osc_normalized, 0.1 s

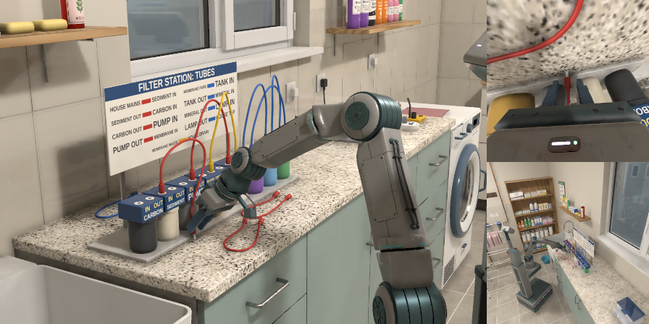R 467 -449 937, 59 -25 -77, 55 82 16, 34. Base. Camera 420 1108 1523, -5 -96 -26, -100 5 -2

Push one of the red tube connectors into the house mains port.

[0.008, -0.003, 0.002, 0.000, 0.000, 0.000, 0.38, 0.000, 0.000, 0.000]
